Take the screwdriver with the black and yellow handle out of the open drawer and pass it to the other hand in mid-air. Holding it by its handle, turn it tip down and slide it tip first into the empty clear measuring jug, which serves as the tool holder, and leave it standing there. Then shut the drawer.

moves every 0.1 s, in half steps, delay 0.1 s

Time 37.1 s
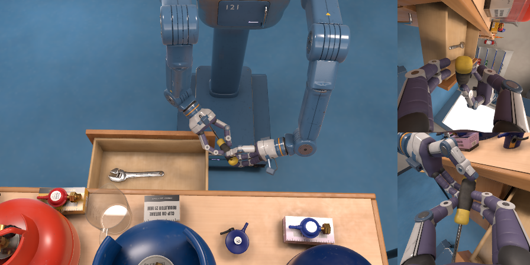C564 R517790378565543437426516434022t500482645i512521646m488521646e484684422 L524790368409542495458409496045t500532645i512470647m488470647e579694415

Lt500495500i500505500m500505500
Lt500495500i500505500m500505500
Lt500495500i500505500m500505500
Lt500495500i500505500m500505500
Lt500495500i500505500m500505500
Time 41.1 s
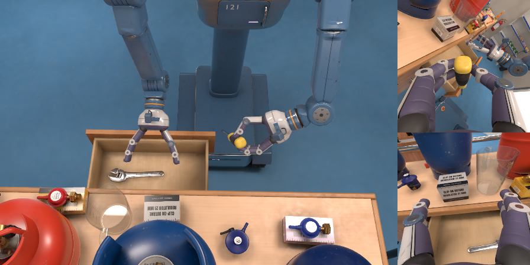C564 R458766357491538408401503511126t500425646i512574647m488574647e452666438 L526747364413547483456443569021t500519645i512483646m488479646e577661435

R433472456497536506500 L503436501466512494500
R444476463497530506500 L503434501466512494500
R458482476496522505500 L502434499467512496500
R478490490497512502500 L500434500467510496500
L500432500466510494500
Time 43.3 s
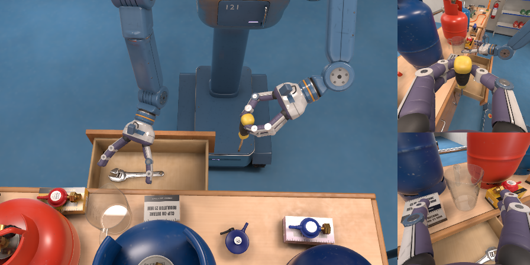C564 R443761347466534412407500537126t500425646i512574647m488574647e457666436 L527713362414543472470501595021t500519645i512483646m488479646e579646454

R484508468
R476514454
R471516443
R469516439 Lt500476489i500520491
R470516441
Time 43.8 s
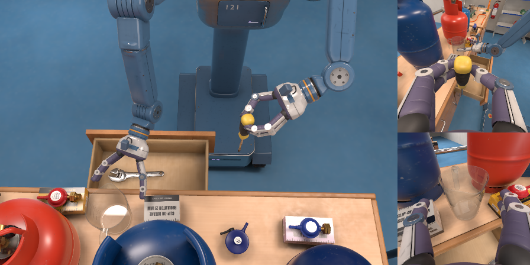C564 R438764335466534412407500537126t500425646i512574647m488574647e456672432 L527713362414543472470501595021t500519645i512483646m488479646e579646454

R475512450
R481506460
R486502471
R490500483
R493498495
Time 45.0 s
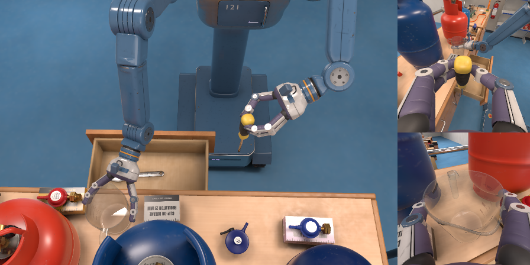C564 R432767321466534412407500537122t500430646i512569647m488568647e455681426 L527713362414543472470501595021t500519645i512483646m488479646e579646454

Rt500503500i500496500m500495500
Rt500503500i500496500m500496500
Rt500503500i500496500m500496500
Rt500503500i500496500m500496500
Rt500501500i500501500m500501500
Rt500505502i500497501m500496501
Rt500512503i500492502m500491502
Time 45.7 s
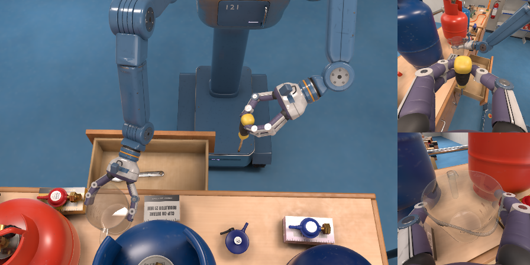C564 R432767321466534412407500537113t500434646i512564647m488563647e455681426 L527713362414543472470501595021t500519645i512483646m488479646e579646454

Rt500516503i500487502m500486502
hold
Rt500516502i500487502m500486502
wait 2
R498482508501500502500
R497468518501498502500
R498462552500494500500
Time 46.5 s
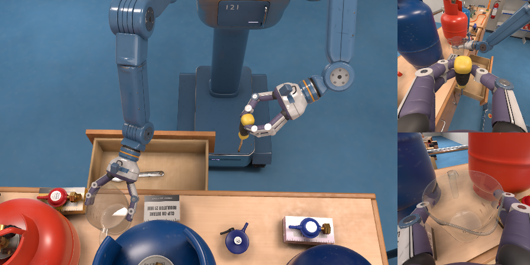C564 R432766321466534413407500536109t500436647i512563647m488562647e454679428 L527713361414543472470501595021t500519645i512483646m488479646e579646454

R501466590500488500500 L500496507
R501474610500484500500
R502480615500482500500
R508486613500478500500
R516490611500474500500
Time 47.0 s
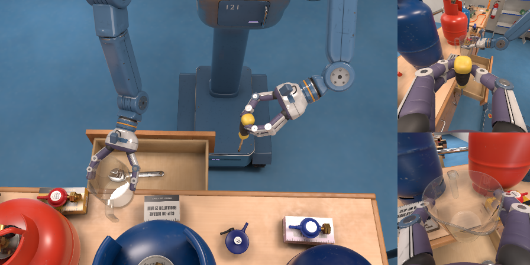C564 R434759342476535409403500525109t500436647i512563647m488562647e438669443 L527713362414543472470501595021t500519645i512483646m488479646e579646454

R531498602498470501500
R547502589498466501500
R557508571500464500500
R561512553500462500500
R565516541500460500500
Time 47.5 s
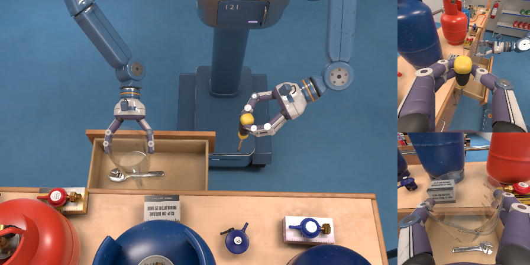C564 R448760365506534406400500493109t500436647i512563647m488562647e405687471 L527712362414543472470501595021t500519645i512483646m488479646e579646454

R568518534500460500500
R569520527500460500500
R570522522500462500500
R573522518502462499500
R575522514503460501500
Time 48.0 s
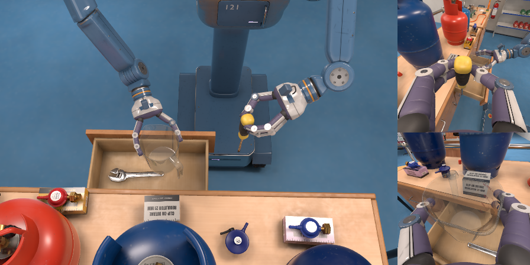C564 R470767370539534414409500458109t500436647i512563647m488562647e415681457 L527713362414543472470501595021t500519645i512483646m488479646e579646454

R581522513501460502500
R583522512500462500500
R587522507499462498500
R592522503499464498500
R597522497500466500500
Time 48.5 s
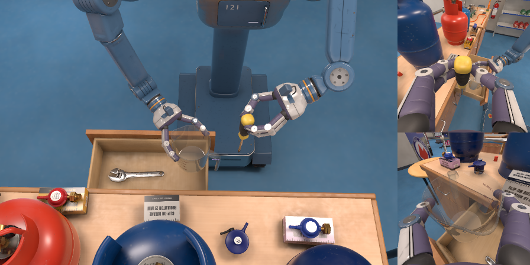C564 R494773372567534434430500429109t500436647i512563647m488562647e443676434 L527713362414543472470501595021t500519645i512483646m488479646e579646454

R600518489498474501500
R602510476
R595500464497500499500
R575494461497510499500
R549490469499514498500
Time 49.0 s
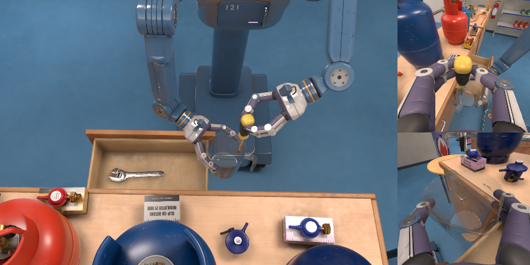C564 R518777366576535445442500419109t500436647i512563647m488562647e475678425 L527713361414543472470501595021t500519645i512483646m488479646e579646454

R522490483499510498500
R506492494
hold
hold
hold
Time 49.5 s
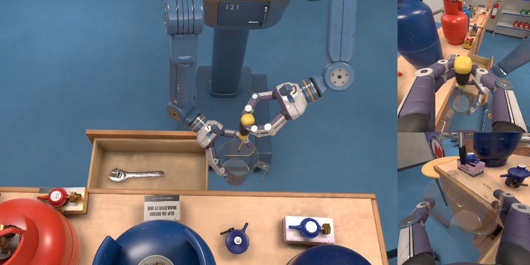C564 R525777361573534441437500423109t500436647i512563647m488562647e487678425 L527713362414543472470501595021t500519645i512483646m488479646e579646454

hold
hold
R502496503
hold
hold
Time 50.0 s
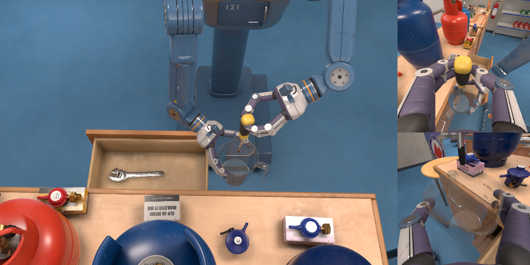C564 R525776361573534440436500423109t500436647i512563647m488562647e487678425 L527713362414543472470501595021t500519645i512483646m488479646e579646454

hold
L499518505
L496542505
L492562502
L494572501
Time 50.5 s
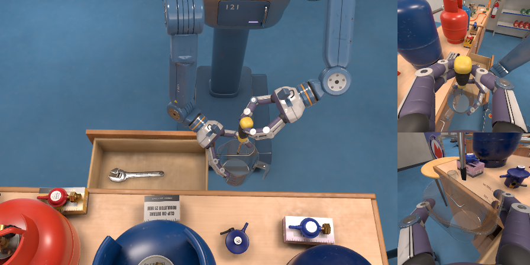C564 R525776361573534440436500423109t500436647i512563647m488562647e487678425 L527721361414543472470501595021t500519645i512483646m488479646e578649450

L498574504498500501500
L504570507498500504500
L508560509497500506500
L512554509496500509500
L515546510497500511500
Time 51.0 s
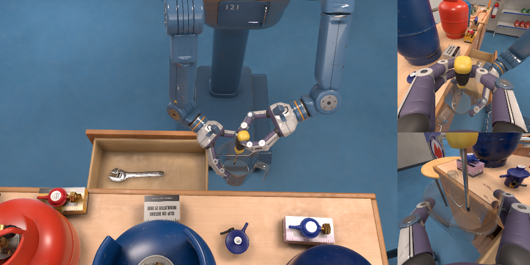C564 R525776361573534440436500423109t500436647i512563647m488562647e487678425 L527738362412539471470502595021t500519645i512483646m488479646e578655442

L518538511497500511500
L518534511495500512500
L518530511495500512500
L518528511497500511500
L518528511495500512500
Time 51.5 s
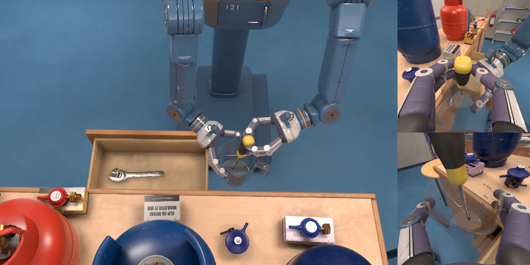C564 R525776361573534440436500423109t500436647i512563647m488562647e487678425 L533749363409527470469502595021t500519645i512483646m488479646e588664431

L519528510495500512500
L519528510495500512500
L519528510495500512500
L518530511497500511500
L515522510499500510500
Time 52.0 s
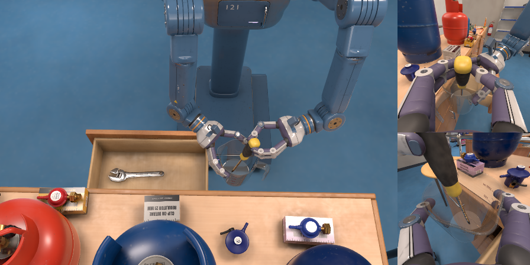C564 R525776361573534440436500423109t500436647i512563647m488562647e487678425 L538757364406516469469502595021t500519645i512483646m488479646e595674424

L511514507498500508500
L506506506
hold
hold
L501498506t500488496i500511496m500511497
L503498505t500499500i500501500m500501500
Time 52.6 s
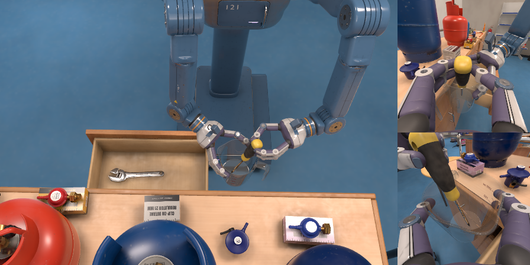C564 R525776361573534440436500423109t500436647i512563647m488562647e487678425 L539759365406512469469502595021t500519645i512483646m488479646e597677422

L505496504t500502500i500498500m500498500
L507494505t500504500i500496500m500496500
L518490511t500510500i500488500m500490500
R499496505500502500500 L532484516t500524500i500476500m500477500
R480490509500510500500 L551476521t500522500i500477500m500480500
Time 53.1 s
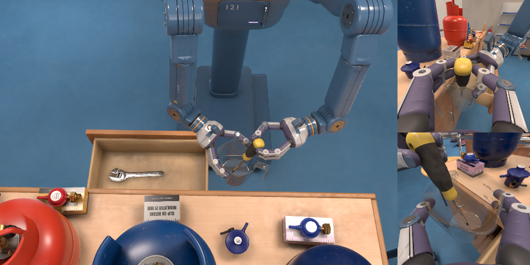C564 R525776361573534440436500423109t500436647i512563647m488562647e487678425 L541758366406512469469501595032t500525645i512478646m488474647e600677423

R454482513500518500500 L566470526i500484500m500487500
R428476516500526500500 L572466528
R412472519499532498500 L570468529
R404470518499536498500 L557474523
R404470518500536500500 L542480517
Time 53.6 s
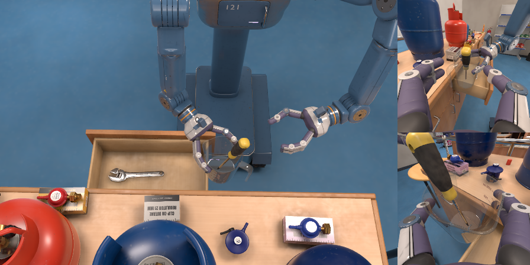C564 R508772364558534426421500438109t500436647i512563647m488562647e472671429 L558750372406511469469502595074t500546645i512455647m488455647e626673436

R405472516500536500500 L524488509
R405472516500536500500 L510496506
R405472516500536500500
R403472517500538500500
R401472516498538501500
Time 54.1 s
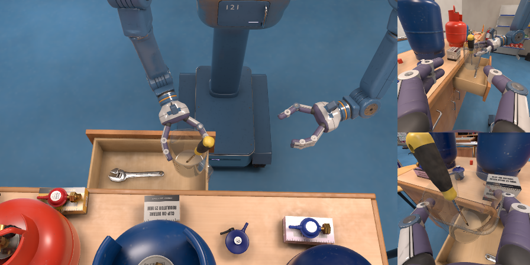C564 R482765366531534411405501468109t500436647i512563647m488562647e447665440 L562749373406512469469502595075t500546645i512455647m488455647e631673439

R401472513499538503500
R399472505501538502500
R397474497500538500500
R400478486500538500500
R404480470500536500500
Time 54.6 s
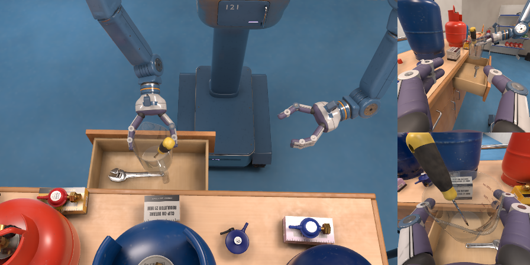C564 R456759366499534406400500501109t500436647i512563647m488562647e426668455 L562749373405512470470502595075t500546645i512455647m488455647e630673439

R418486450498532501500
R430492434498530501500
R449500421501524502500
R463506408501518502500
R475510406500514500500
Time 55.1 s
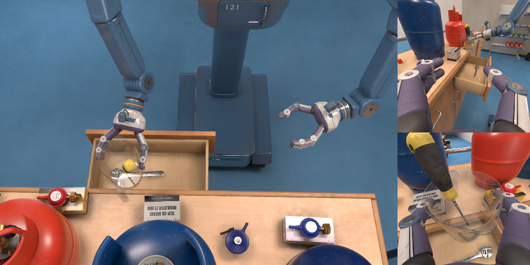C564 R437758349475535410404500527109t500436647i512563647m488562647e441667443 L562749373406512469469502595075t500546645i512455647m488455647e630673439

R483510406498512501500
R486512404498510501500
R489516409498508501500
R494520441500506500500
R498524473
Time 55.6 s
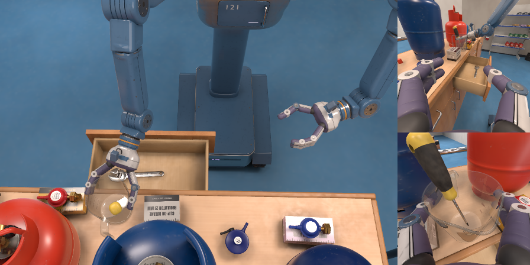C564 R432763323466535412407500536109t500436647i512563647m488562647e455678428 L562749373406512469469502595075t500546645i512455647m488455647e630673439

R500520496
R499512503498500501500
R499502505
hold
hold
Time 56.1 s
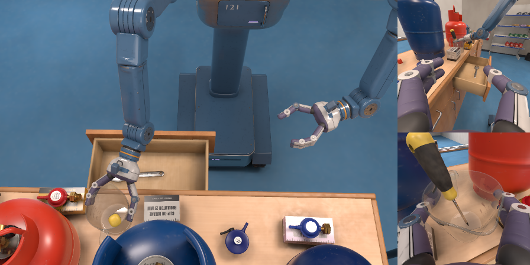C564 R432767321466534413407500537109t500436647i512563647m488562647e456681426 L562749373406512469469502595075t500546645i512455647m488455647e630673439

hold
Rt500515502i500487502m500485502
L505498504
L508498502
hold
hold
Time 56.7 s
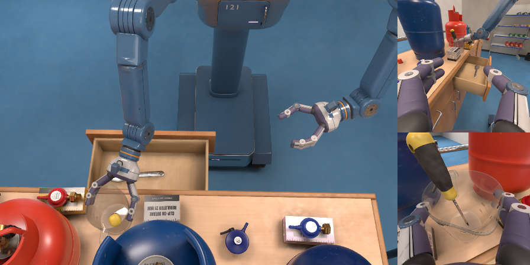C564 R432767321466534413407500537109t500436646i512563647m488562647e456681426 L562749373406512470469502595075t500546645i512455647m488455647e631673439

hold
R498500504t500511501i500490501m500489501
Rt500504501i500497501m500496501
Rt500499500i500501500m500501500
Rt500497500i500504500m500504500
R499498505t500496500i500505500m500505500
Rt500491500i500509500m500511500
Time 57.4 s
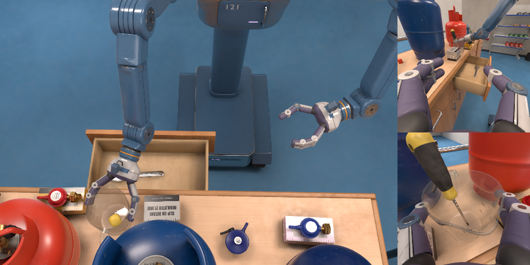C564 R432768321466534413407500536117t500432646i512567647m488566647e456681426 L563749373406512469469502595075t500546645i512455647m488455647e631673439

Rm500508500
hold
R500496507i500501500
R504496519
R509492536t500501500
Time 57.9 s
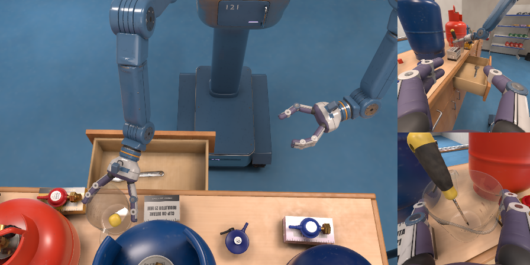C564 R433767322466534413407500536126t500424646i512574647m488574647e456680426 L563749373405512470469502595075t500546645i512455647m488455647e631673439

R517486557
R525480576
R530476589
R532476588
R525480571
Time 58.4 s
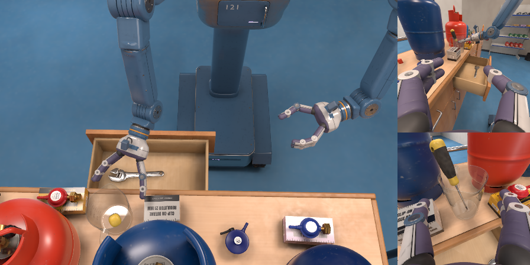C564 R439763339466534413407500536126t500425646i512574647m488574647e456671432 L563749373405512470470502595075t500546645i512455647m488455647e631673439

R516486551
R507492528
R503498512
hold
R498498504
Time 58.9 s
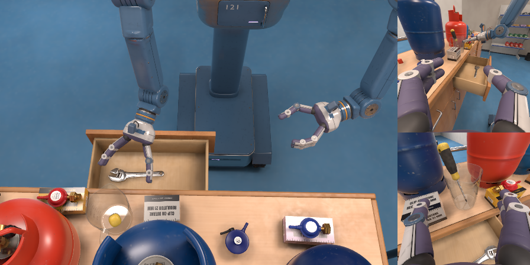C564 R443761348466534413407500537126t500425646i512574647m488574647e457666436 L563749373405512470469502595075t500546645i512455647m488455647e631673439

R498500508t500505500i500494500m500494500
R502512527500498500500t500512500i500488500m500488500
R506526550502494499500
R507540572502490499500t500509499i500490499m500490499
R507550588503488501500t500506499i500490499m500490499
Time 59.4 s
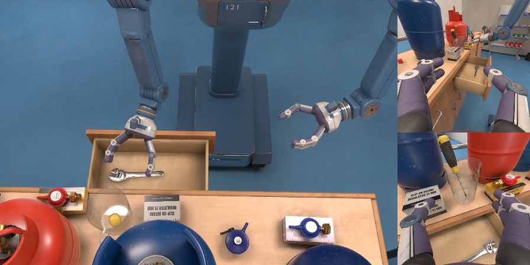C564 R445766357470535412405500533106t500438646i512561647m488561647e452668436 L563749373405512470470502595075t500546645i512455647m488455647e631673439

R508556594503488501500t500506500i500490500m500489500
R510556593502488499500t500506500i500489500m500488500
R509556596503488498500t500507500i500489500m500489500
R508556597504486500500t500508500i500496500m500495500
R508556597503486501500t500508500i500495500m500496500
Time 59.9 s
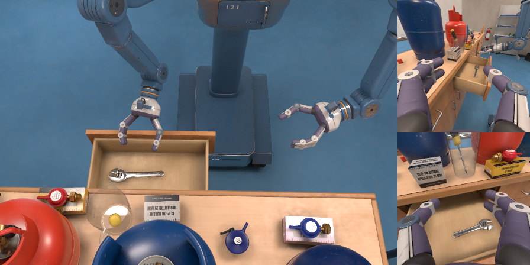C564 R448782381480538410402499522080t500448646i512546647m488545647e430684438 L563749373405512470470502595075t500546645i512455647m488455647e631673439

R506556598502486499500t500508500i500497500
R508554597503486498500t500504500i500492500m500492500
R509554596504486500500t500501500i500499500m500499500
R512556597503486501500t500502500
R513556590502486499500
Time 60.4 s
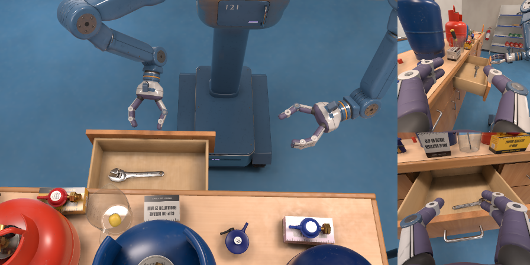C564 R452797406490540409401499510070t500454646i512542647m488541647e411709447 L562749373405512470470502595075t500546645i512455647m488455647e631673439

R510564568503488498500
R508572542503490498500
R505568501502492499500
R504560470
R499536459
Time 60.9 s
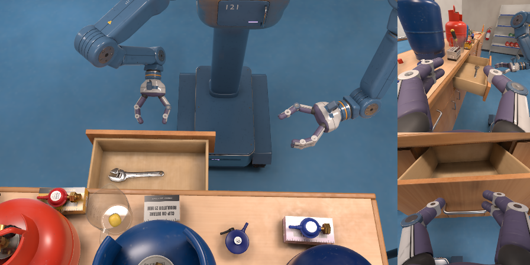C564 R454815412498542409400500502070t500456646i512543647m488542647e426725433 L563749373406512469469502595075t500546645i512455647m488455647e631673439

R499514459
R497502451
R497498435
R495498420
R497500411
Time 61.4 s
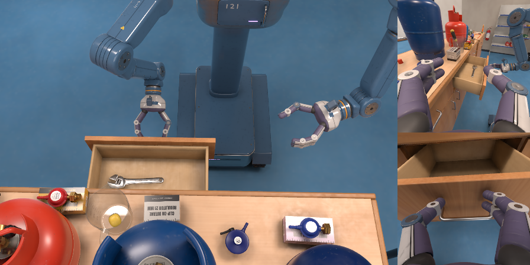C564 R453817396497542409400500503069t500456646i512543646m488542647e436719425 L563748373406512469469502595075t500546645i512455647m488455647e631673439

R497498411
R497498414
R496498417
R495498415
R497498414
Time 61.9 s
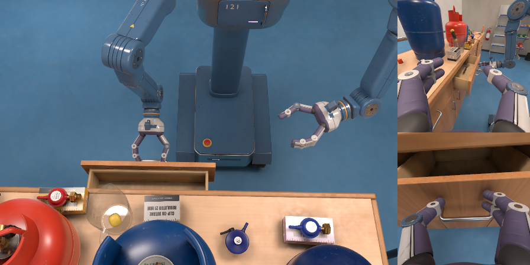C564 R453817373497542409400500503070t500456646i512543646m488542647e446712421 L563748373406512469469502595075t500546645i512455647m488455647e631673439

R497498414
R498498416
R497498419
R497498435
R498498453
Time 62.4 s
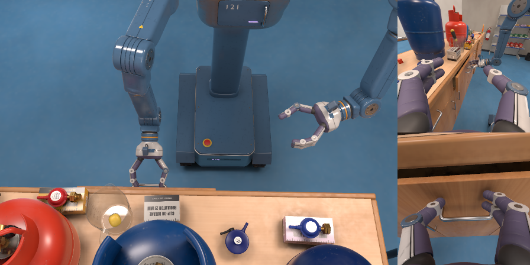C564 R452817351498542409400500503070t500456646i512543646m488542647e453711418 L563749373406512469469502595075t500546645i512455647m488455647e631673439

R498498469i500500501
R497498479
R497498488
R499498494i500500499
R500498496
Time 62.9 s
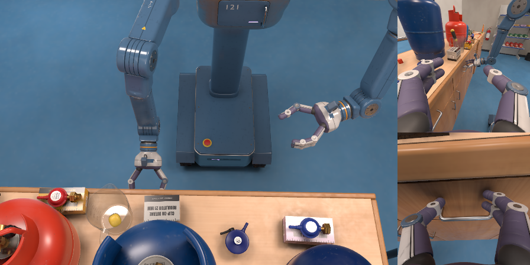C564 R452817345497542409400500503070t500456646i512543647m488542647e455712418 L563748373406512469469502595075t500546645i512455647m488455647e631673439

hold
hold
Ri500499501
R501496502
R501490518
R500482537
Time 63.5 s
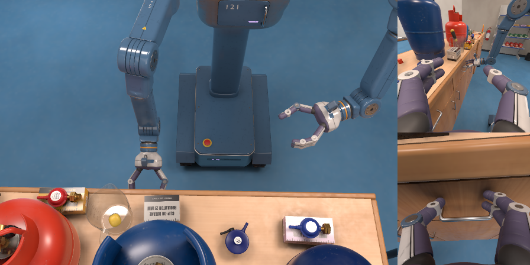C564 R452817345497542409400500503070t500456646i512544646m488542647e455712418 L563749373406512469469502595075t500546645i512455647m488455647e631673439

R500474560
R501466573
R499464579500500500500
R500466576
R501472562
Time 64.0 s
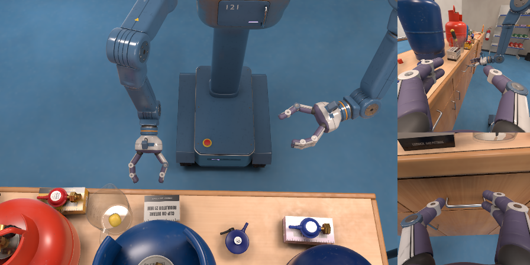C564 R453809362498542409400500503069t500456646i512543647m488542647e446702422 L563749373405512470470502595075t500546645i512455647m488455647e631673439

R499480547
R499490526
hold
hold
hold
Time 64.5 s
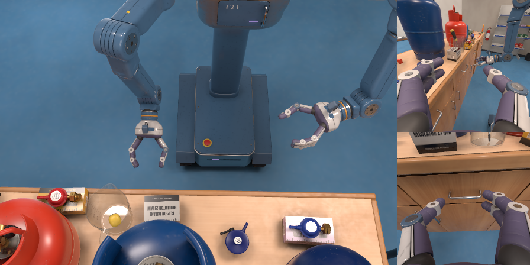C564 R453805369498542409400500503069t500456646i512543647m488542647e442700424 L563749373405512470469502595075t500546645i512455647m488455647e631673439

hold
hold
R496500505
hold
hold
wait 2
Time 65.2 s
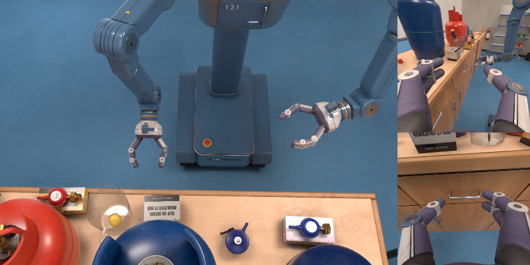C564 R453806369498542409400500503069t500456646i512543647m488542647e442700424 L563749373406512469469502595075t500546645i512455647m488455647e631673439

R498498504
hold
hold
hold
hold
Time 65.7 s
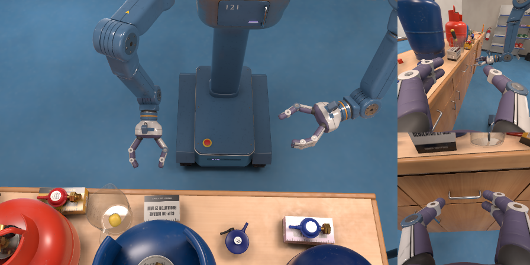C564 R452806369498542409400500503069t500456646i512543647m488542647e441700424 L563749373406512469469502595075t500546645i512455647m488455647e631673439

done
